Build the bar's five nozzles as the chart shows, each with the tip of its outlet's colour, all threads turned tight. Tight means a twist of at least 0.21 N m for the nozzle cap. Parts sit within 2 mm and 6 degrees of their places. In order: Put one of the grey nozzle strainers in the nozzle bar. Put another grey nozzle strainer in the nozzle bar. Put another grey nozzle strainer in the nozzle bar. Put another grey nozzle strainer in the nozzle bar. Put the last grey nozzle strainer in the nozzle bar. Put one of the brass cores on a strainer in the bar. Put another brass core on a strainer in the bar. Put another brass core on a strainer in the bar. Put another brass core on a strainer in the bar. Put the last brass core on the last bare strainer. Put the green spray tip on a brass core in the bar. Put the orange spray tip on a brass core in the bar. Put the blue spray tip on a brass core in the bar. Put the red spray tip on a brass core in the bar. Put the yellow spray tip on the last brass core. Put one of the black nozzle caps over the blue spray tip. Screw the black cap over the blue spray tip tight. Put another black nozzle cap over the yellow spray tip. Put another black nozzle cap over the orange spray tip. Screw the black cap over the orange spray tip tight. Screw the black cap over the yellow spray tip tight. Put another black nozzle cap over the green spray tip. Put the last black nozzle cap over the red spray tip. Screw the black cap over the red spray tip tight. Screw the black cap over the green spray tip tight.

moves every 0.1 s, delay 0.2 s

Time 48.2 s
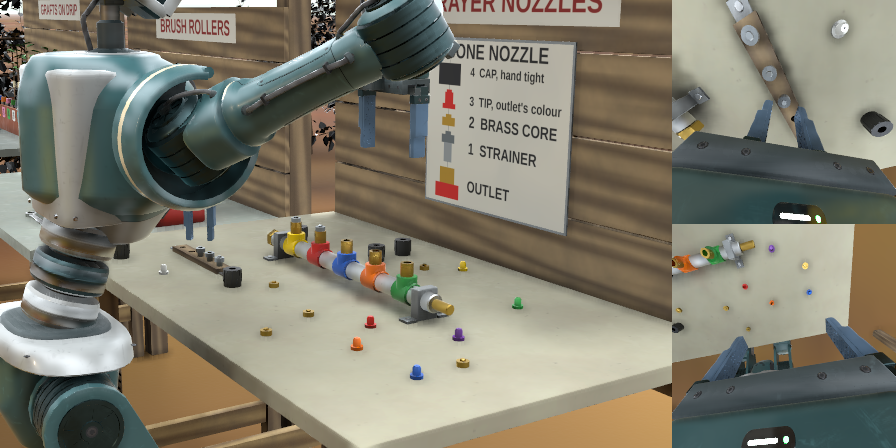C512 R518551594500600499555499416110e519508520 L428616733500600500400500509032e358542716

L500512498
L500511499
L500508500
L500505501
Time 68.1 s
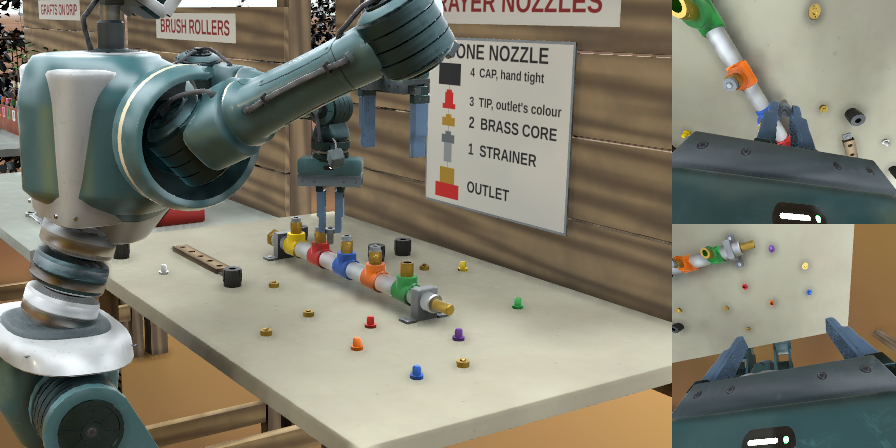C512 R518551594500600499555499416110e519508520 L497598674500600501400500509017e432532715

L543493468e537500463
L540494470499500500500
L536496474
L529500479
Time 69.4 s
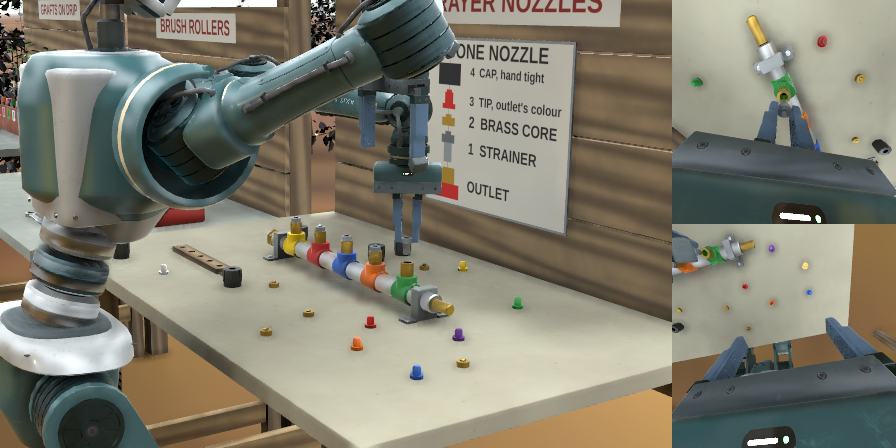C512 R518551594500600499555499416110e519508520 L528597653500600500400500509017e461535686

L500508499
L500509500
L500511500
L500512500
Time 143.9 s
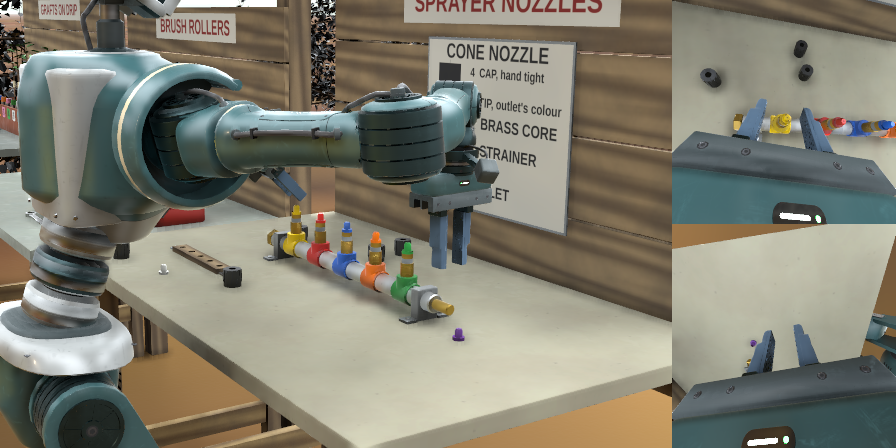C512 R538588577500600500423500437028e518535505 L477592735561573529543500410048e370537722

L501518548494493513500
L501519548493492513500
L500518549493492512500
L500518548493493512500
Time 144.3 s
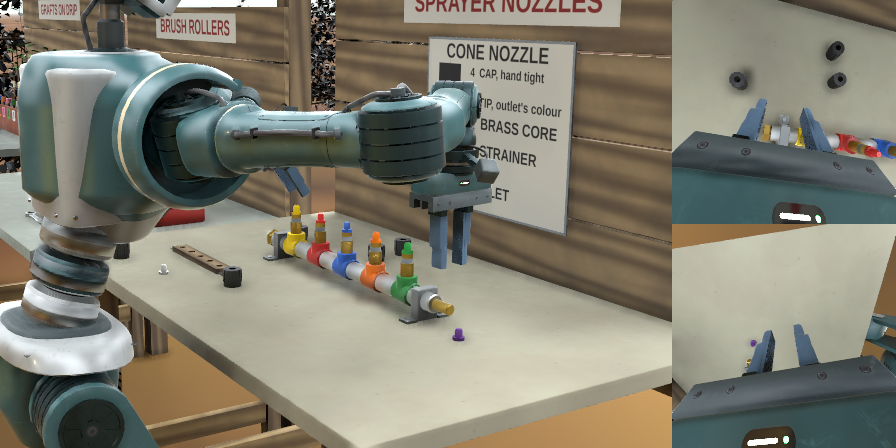C512 R538588577500600500423500437028e518535505 L477596754545585527552500414048e379533724

L500518544493493511500
L501519540493493510500
L500522531495495507500
L500526520497497504500
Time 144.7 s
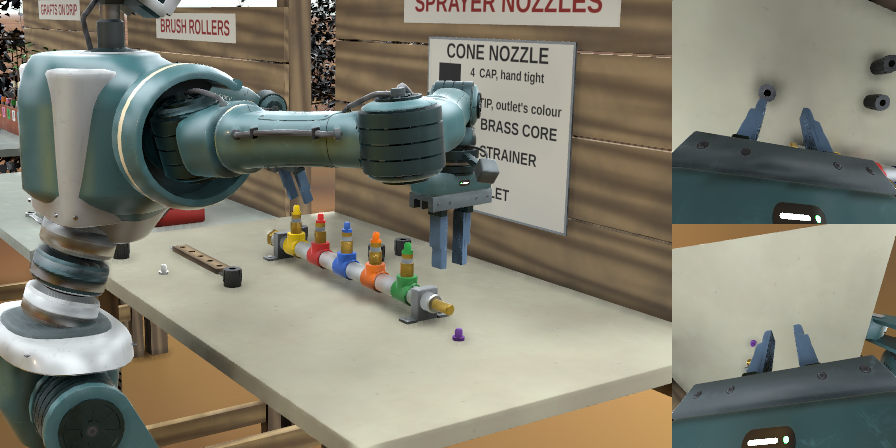C512 R538588577500600500423500437028e518535505 L476604774526594520560500420048e398534725

L499523511499498502500
L499517504500499501500
L500509501
hold
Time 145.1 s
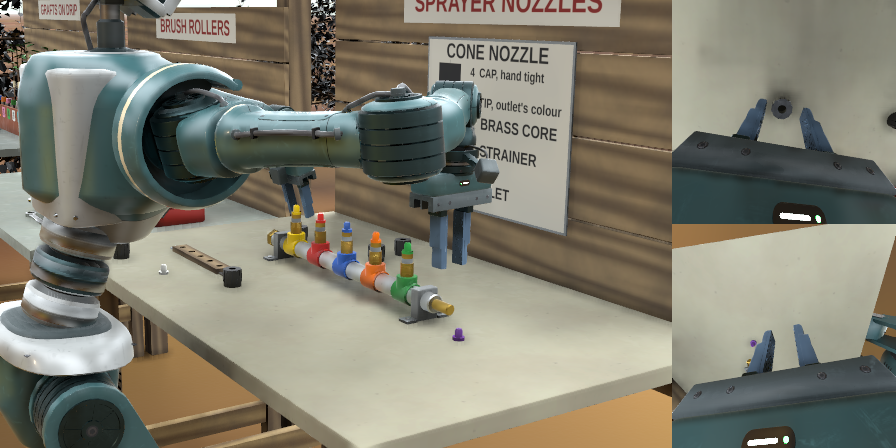C512 R538588577500600500423500437028e518535505 L476614782520597516563500423048e412541723

hold
L498508499
L498516499
L499520499
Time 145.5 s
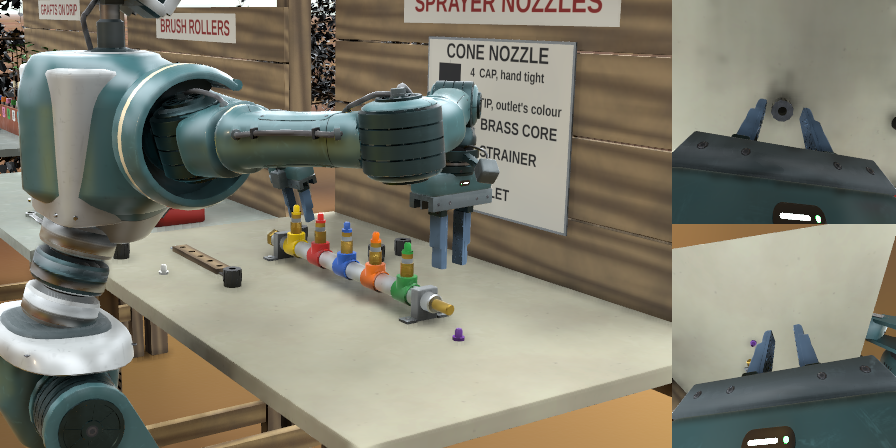C512 R538588577500600500423500437028e518535505 L476615782520596517564500423048e413543723

L500519499
L500514500
L500508500
L500503500
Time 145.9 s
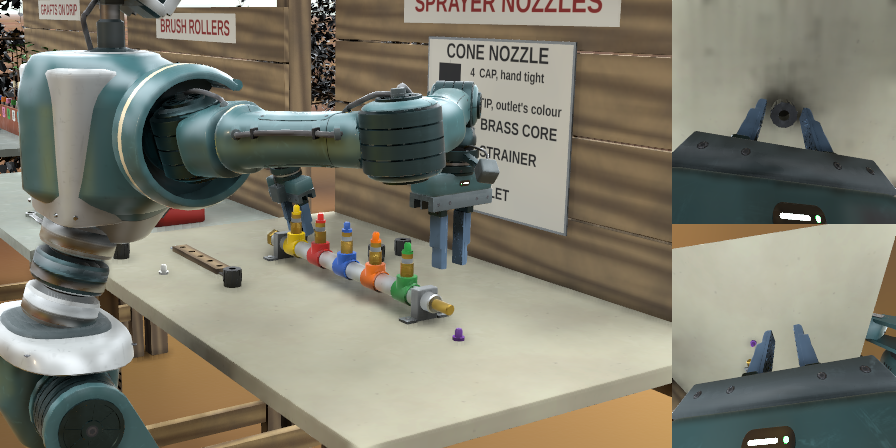C512 R538588577500600500423500437028e518535505 L476624781520597517564500423048e414546723

hold
hold
hold
L500500500500500500460
L500500500500500500460
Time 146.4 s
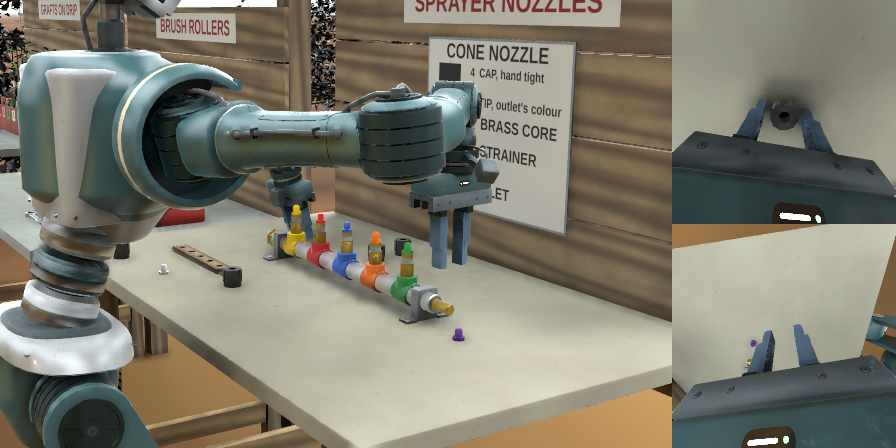C512 R538588577500600500423500437028e518535505 L476625781520597517564500423048e414548723

L500500500500500500460
L500500500500500500465
hold
hold
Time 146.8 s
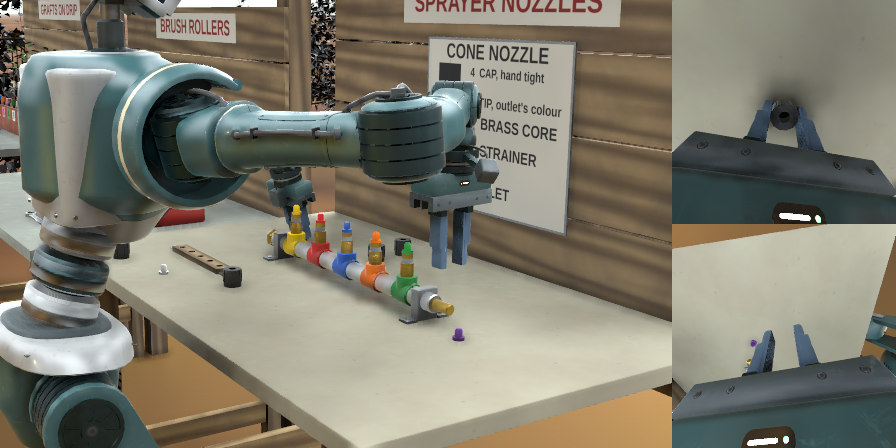C512 R538588577500600500423500437028e518535505 L476625781520597517564500423032e414548723

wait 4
L500496500
L500488500
L502478493500498500500e493482504
Re500500500 L505469482500494500500e487471504
R500500500 L508468469500490500500
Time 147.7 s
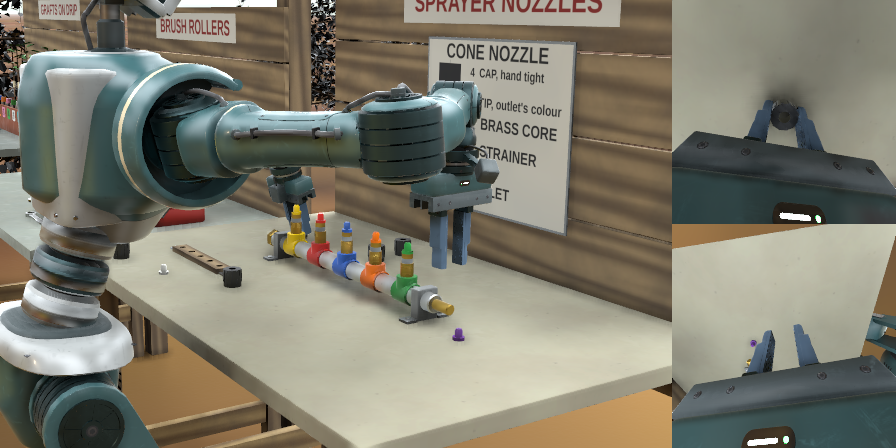C512 R538588577500600500423500437028e518535505 L476622781520596517564500423032e413546723

L510474459499486501500
L512479453499485501500
L513481451500484500500e497485499
L513481451500484500500e501489498
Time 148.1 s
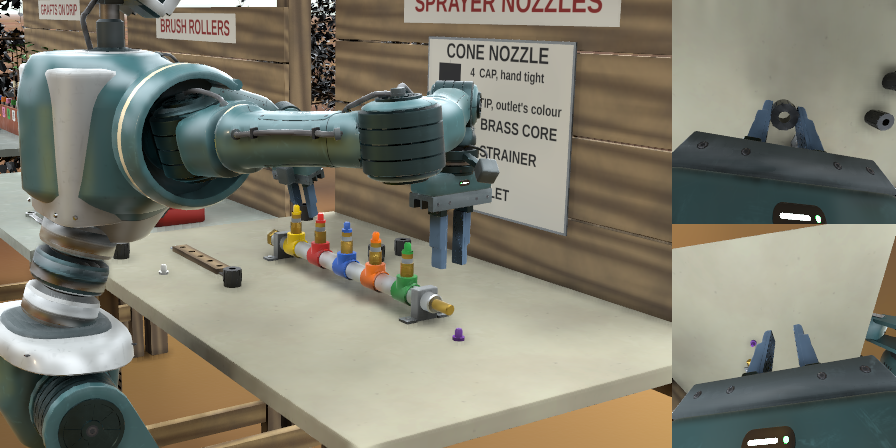C512 R538588577500600500423500437028e518535505 L480609767517597520576500435032e408534724

L513481451499484500500e507486496
L513481451499484500500
L512481451499484500500
L512481451499484500500
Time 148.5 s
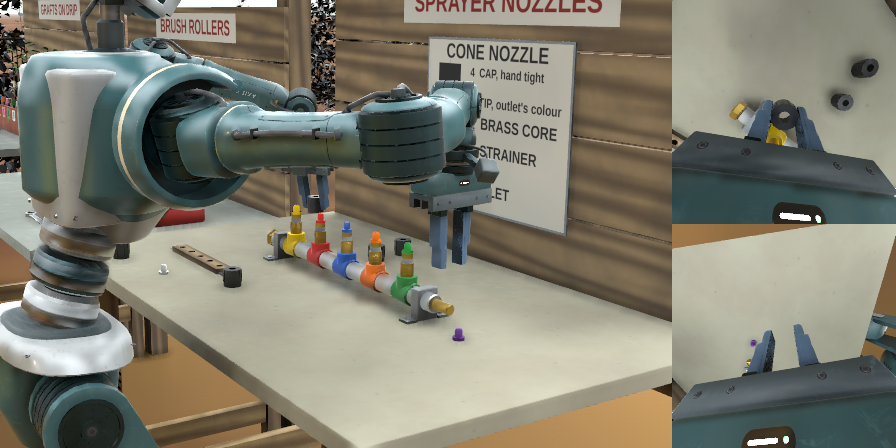C512 R538588577500600500423500437028e518535505 L486601745512597523589500454032e408528723

L512481451500484500500
L513481450500484500500
L513481451499484500500
L512481451499484500500e527483482
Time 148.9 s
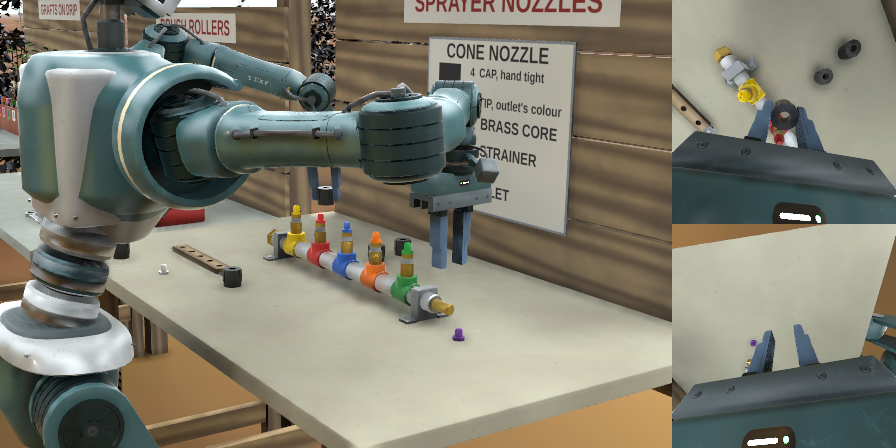C512 R538588577500600500423500437028e518535505 L492593724506596526597500476032e416521720

L512481451499484500500
L512484450499484500500
L512491451499485500500
L510503460500488500500
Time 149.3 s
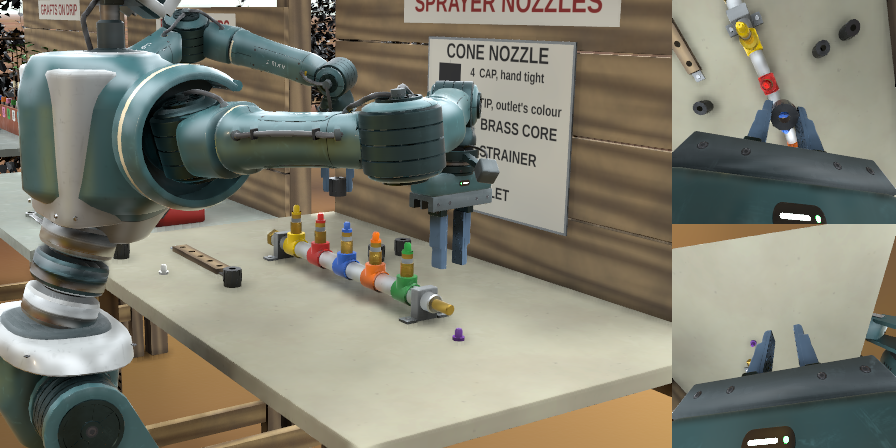C512 R538588577500600500423500437028e518535505 L498584703500597526600500500032e428514712

L507519475500492500500
L503524489499496500500
L501520497
L500511499
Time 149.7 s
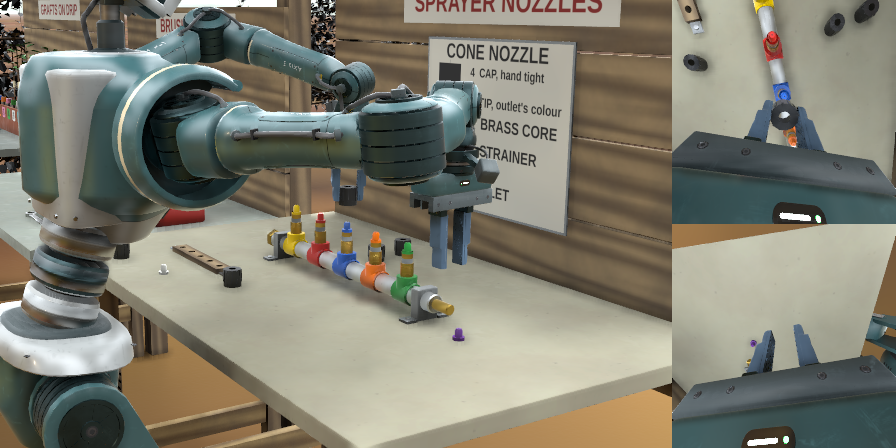C512 R538588577500600500423500437028e518535505 L502588689495597525599500516032e439514705

L500505500
L500501500
hold
hold
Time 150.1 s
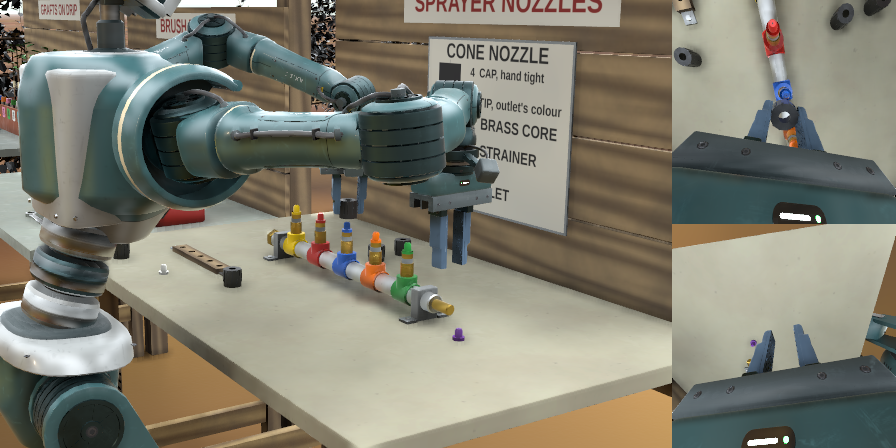C512 R538588577500600500423500437028e518535505 L502592688496597525599500516032e441516705

L499502507
L498503513501500500500
L498504513
L499506508
L500510503
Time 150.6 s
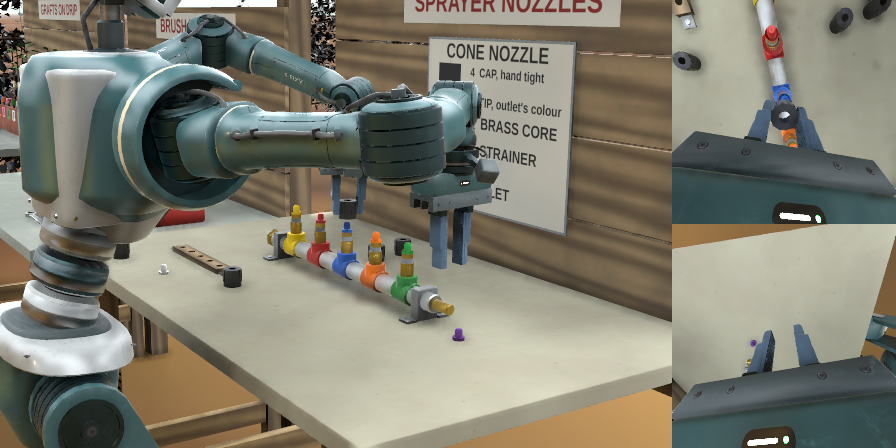C512 R538588577500600500423500437028e518535505 L502593690495597525599500516032e439517706

L500515501
L500517500
L500517500
L501513499
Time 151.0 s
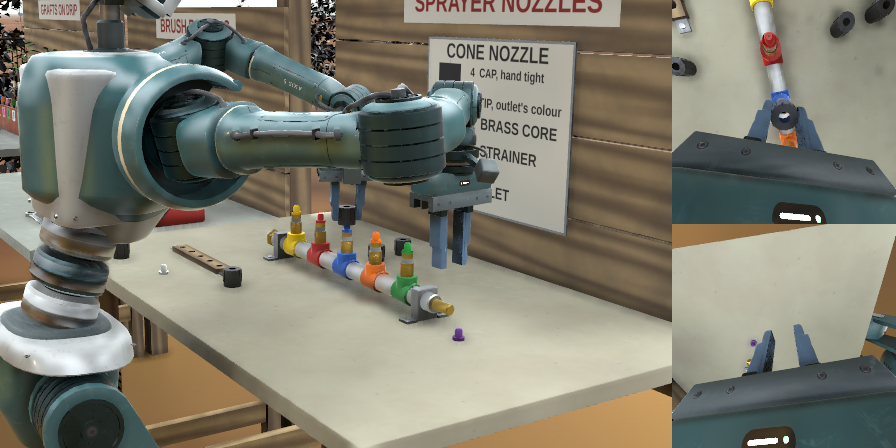C512 R538588577500600500423500437028e518535505 L501597693495597526599500516032e439519707

L501509499
L500507500
L500506501
L500503500
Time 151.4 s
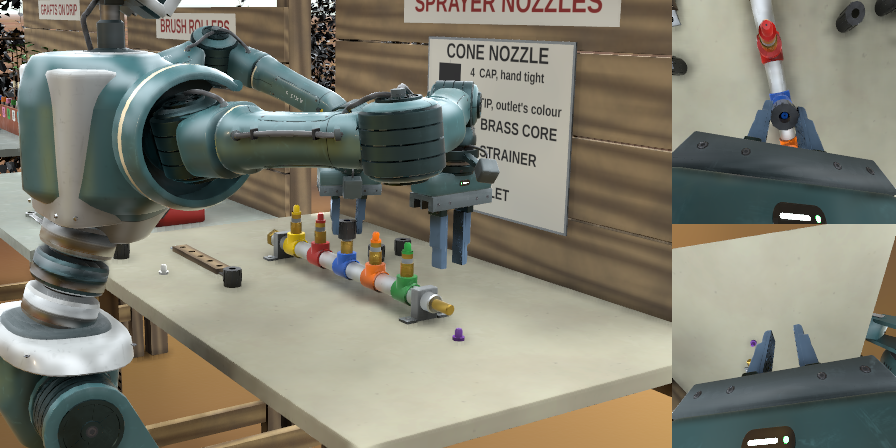C512 R538588577500600500423500437028e518535505 L502603693495597526599500516032e441522707

hold
hold
L500501500500500500516
L500500500
hold
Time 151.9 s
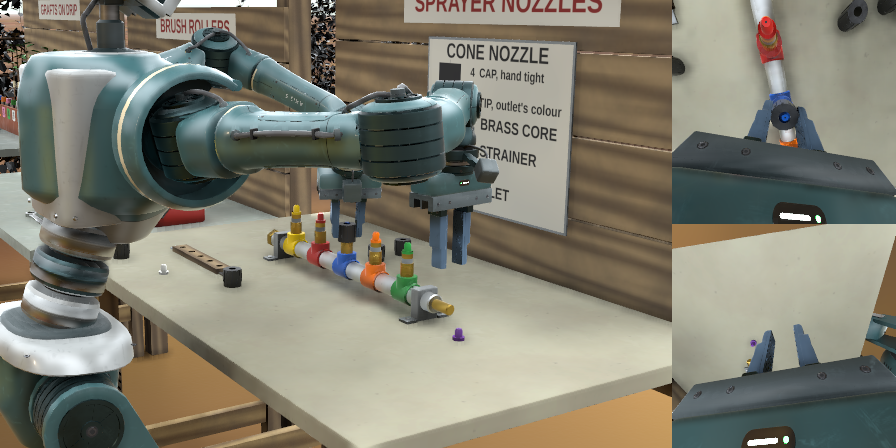C512 R538588577500600500423500437028e518535505 L501604693495596526599500516032e441523707

L500499500498498499500
L499499500493488498500e495499504
L499500499488477497500
L500500498484467494500
